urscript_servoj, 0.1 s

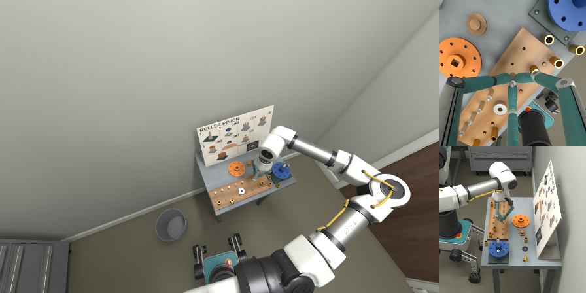R joints -38 113 51 114 -76 84 27, 463 -288 889, 0 0 -100, -97 -24 0, 7, tips 0 -9 199, 8 5 200, -10 5 199. Torso joints 218. Base. Camera 195 -24 1723, 50 -12 -86, -24 -97 0
servoj([-0.6547, 1.9796, 0.8900, 1.9921, -1.3205, 1.4731, 0.4767])
rq_move(245)
set_thumb([0.000, -0.009, 0.199])
set_index([0.008, 0.005, 0.200])
set_middle([-0.010, 0.005, 0.199])
set_torso([0.218])
set_base([0.000, 0.000, 0.0000])

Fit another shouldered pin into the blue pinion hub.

servoj([-0.5767, 1.8424, 0.9082, 1.9211, -1.3425, 1.6306, 0.3139])
rq_move(255)
set_thumb([0.000, -0.003, 0.197])
set_index([-0.001, 0.000, 0.197])
set_middle([-0.001, 0.000, 0.196])
set_base([0.000, 0.000, 0.0002])
